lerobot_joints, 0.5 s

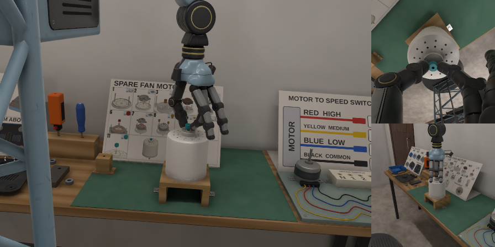R joints 10 52 -18 117 -133 -18 -119, 563 -231 1008, -1 0 -100, -60 -80 1, 13, tips 0 -19 175, 30 100 174, 0 17 178, -30 100 174. Torso joints 798. Base. Camera -286 -278 1285, 95 6 -32, 9 -99 6
{"j1.pos": 9.5, "j2.pos": 51.9, "j3.pos": -17.6, "j4.pos": 117.0, "j5.pos": -133.0, "j6.pos": -18.4, "j7.pos": -119.0, "grip.pos": 9, "thumb_x.pos": 0.0, "thumb_y.pos": -19.2, "thumb_z.pos": 175.5, "index_x.pos": 30.3, "index_y.pos": 100.5, "index_z.pos": 173.9, "middle_x.pos": 0.0, "middle_y.pos": 17.1, "middle_z.pos": 178.0, "ring_x.pos": -30.3, "ring_y.pos": 100.2, "ring_z.pos": 173.5, "t1.pos": 797.8, "forward.pos": 0.0, "left.pos": 0.0, "turn_left.pos": 0.0}

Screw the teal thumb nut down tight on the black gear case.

{"j1.pos": 9.5, "j2.pos": 52.0, "j3.pos": -17.5, "j4.pos": 117.0, "j5.pos": -132.9, "j6.pos": -18.4, "j7.pos": -118.9, "grip.pos": 12, "thumb_x.pos": 0.0, "thumb_y.pos": -21.8, "thumb_z.pos": 175.7, "index_x.pos": 30.3, "index_y.pos": 100.4, "index_z.pos": 174.0, "middle_x.pos": 0.0, "middle_y.pos": 19.9, "middle_z.pos": 178.6, "ring_x.pos": -30.3, "ring_y.pos": 100.2, "ring_z.pos": 173.5, "t1.pos": 797.7, "forward.pos": 0.0, "left.pos": 0.0, "turn_left.pos": 0.0}
